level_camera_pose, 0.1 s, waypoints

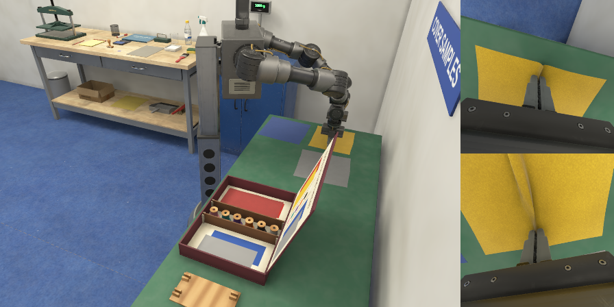R 541 939 1483, 0 100 0, 92 0 -39, 2. L 614 939 1658, 0 100 0, 92 0 -38, 2. Base. Camera 1752, 0 56 83, 100 0 0
R635735621500600500592500461002 L654735665500600500592500462002 B500500500

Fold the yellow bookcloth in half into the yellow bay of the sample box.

R636731620500600500593500462005 L654731664500600500592500461005
